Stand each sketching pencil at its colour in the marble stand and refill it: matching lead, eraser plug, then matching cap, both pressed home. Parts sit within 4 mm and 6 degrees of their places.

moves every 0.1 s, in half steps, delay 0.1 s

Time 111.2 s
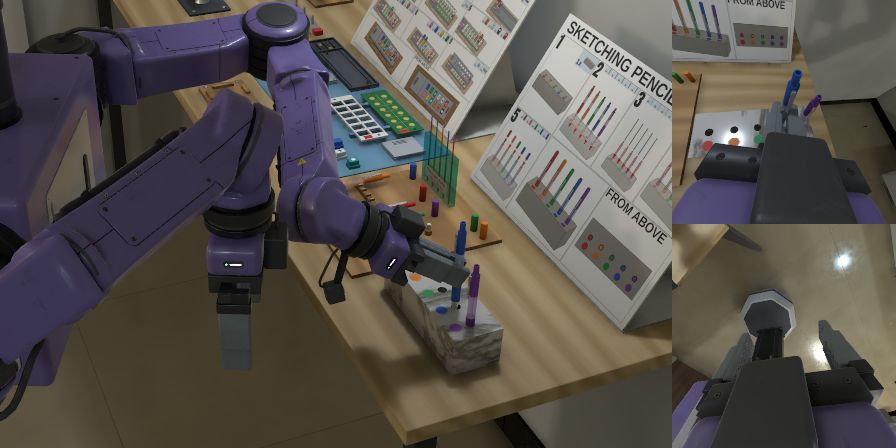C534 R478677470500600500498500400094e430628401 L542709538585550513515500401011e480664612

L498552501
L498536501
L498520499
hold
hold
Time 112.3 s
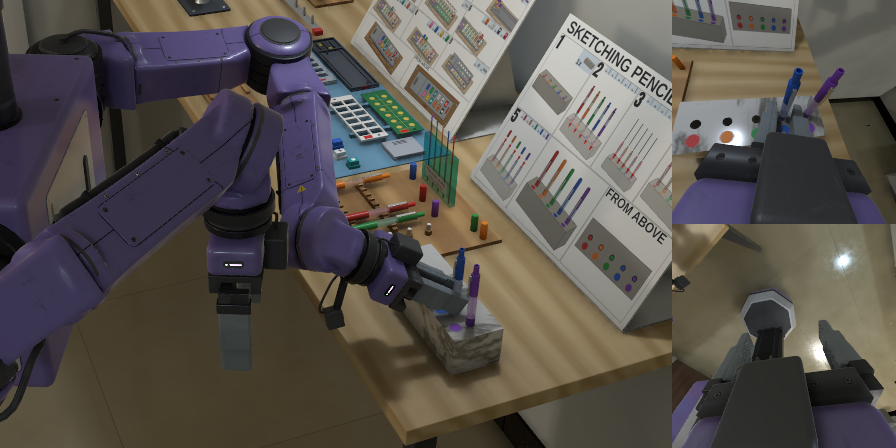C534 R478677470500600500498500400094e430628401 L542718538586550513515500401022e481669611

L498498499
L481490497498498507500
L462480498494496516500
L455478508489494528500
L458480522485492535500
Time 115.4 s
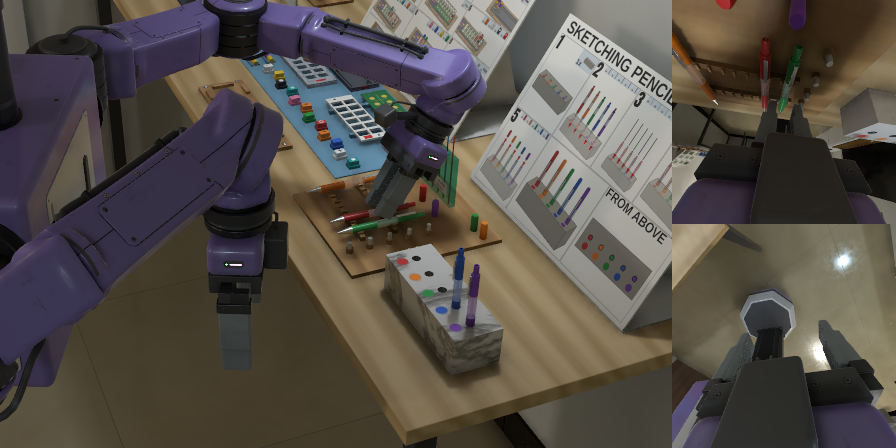C534 R478677470500600500498500400094e430629401 L518724597454587480539500408022e464667636

hold
L501512502
L501526502501500502500
L499540502
L500544500
L500532500
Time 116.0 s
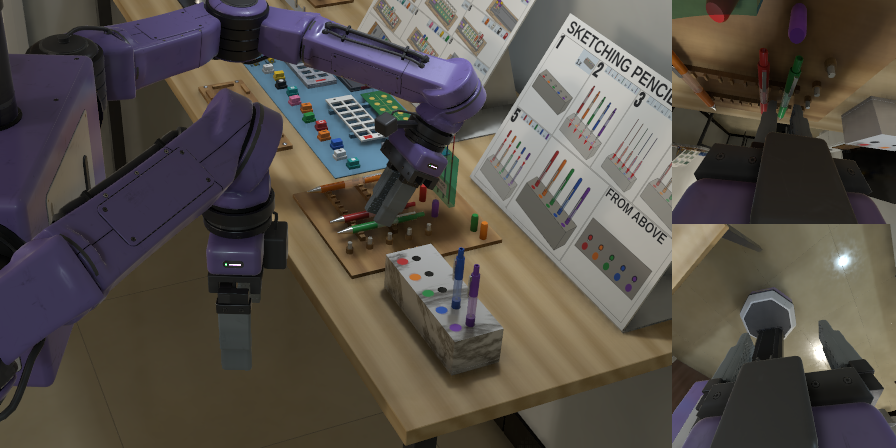C534 R478677470500600500498500400094e430629401 L518728598453586480539500408022e465668635

hold
hold
hold
L500500500499500498478
hold
hold
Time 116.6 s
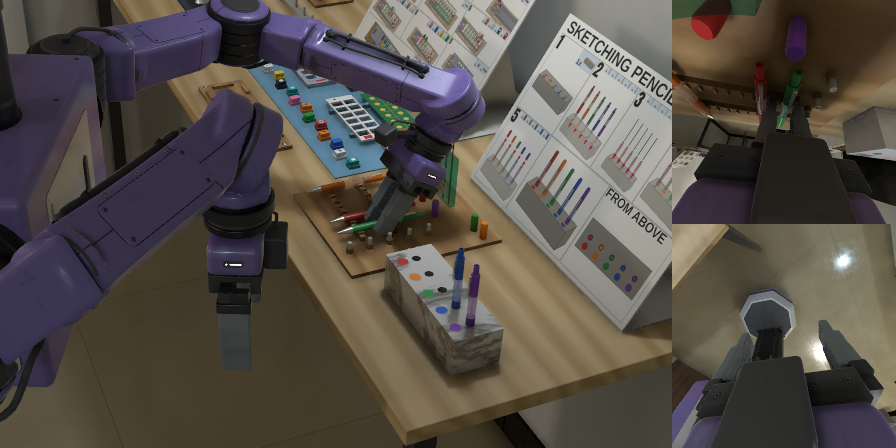C534 R478677470500600500498500400094e430629401 L518731598454586480539500408022e465669635

hold
L500498500502500499500
L502488499504500493500
L504474499506500484500
L509456489511500472500
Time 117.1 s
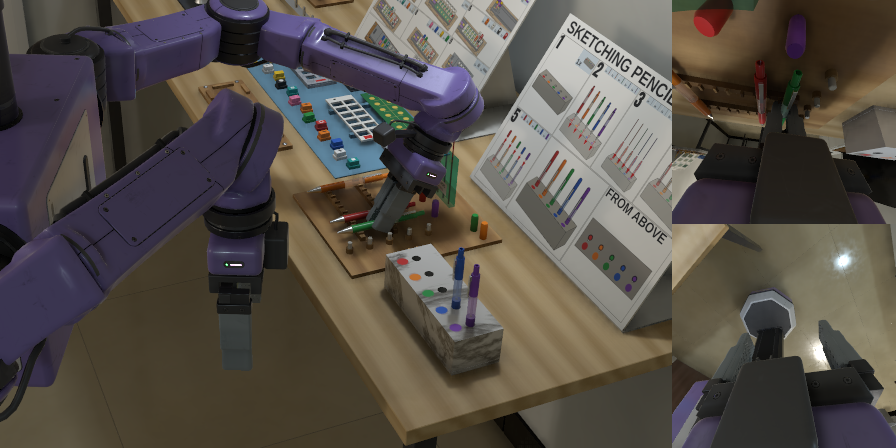C534 R478677470500600500498500400094e430629401 L518730598456588482539500408010e465669635

Re500500500 L514446475513500463500e475480523
L522442451515500456500e486482516
L527444432517500456500e497484503
L532444421516500454500
L533446416516500454500
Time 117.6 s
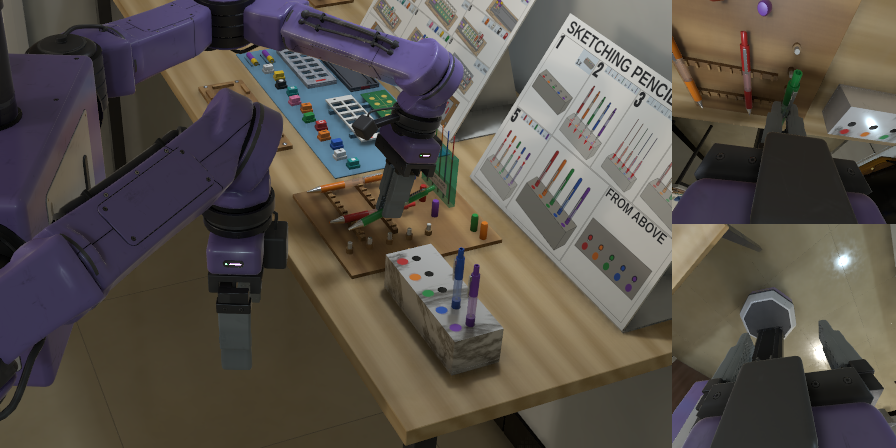C534 R478677470500600500498500400094e430628401 L522719589482598492539499408010e461665639

L533446416516500454500
L532448419516502454500
L530450421516502454500e529482469
L529454426516504452500
L528460428514504453500
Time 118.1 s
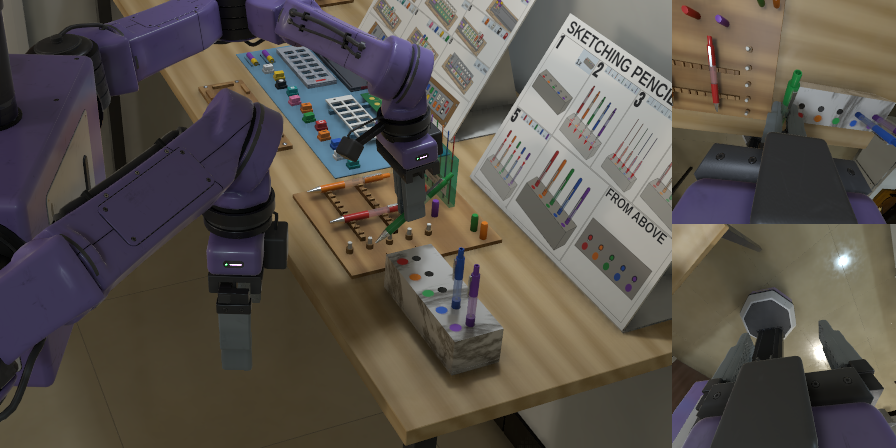C534 R478677470500600500498500400094e430628401 L529708572516599504538498407010e465660634

L527464432514506453500
L524472437515508455500
L522478442515510455500e523500471
L519484447515512455500
L518490452515514455500
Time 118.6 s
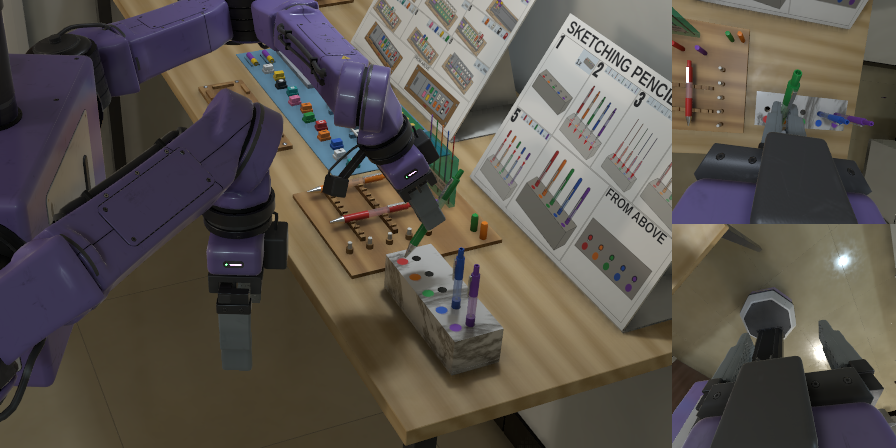C534 R478677470500600500498500400094e430628401 L535702558548587513532496405010e471657627

L516494454515516455500
L516498458515516455500
L512502461513516455500
L510506468513516457500e509524489
L507512479511512464500
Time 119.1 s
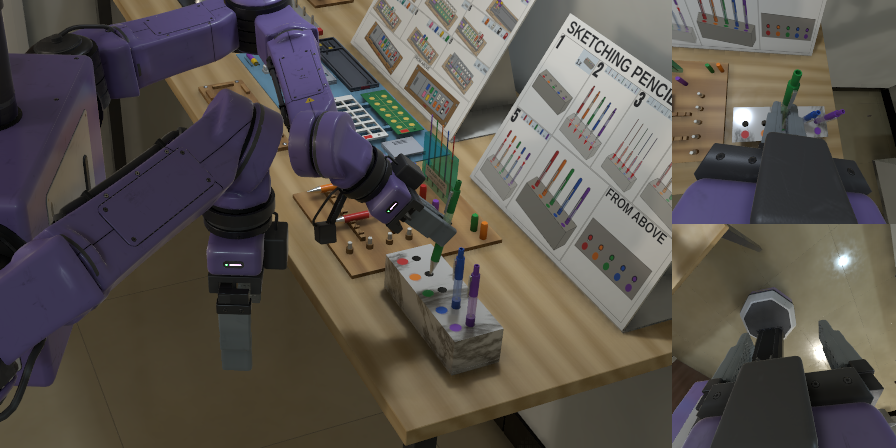C534 R478677470500600500498500400094e430628401 L538701549575564514520498402010e475659622

L504514493509510473500
L501512498506506484500
hold
L500502500
hold
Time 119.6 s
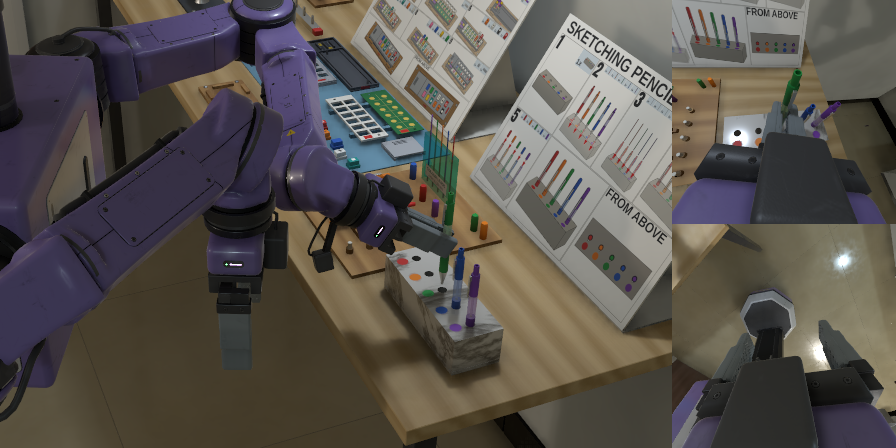C534 R478677470500600500498500400094e430629401 L539703547585551512514500401010e475662621

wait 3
Re501492498 L500508500499500498500
L500518500
L500536500
L500550500
L500558500
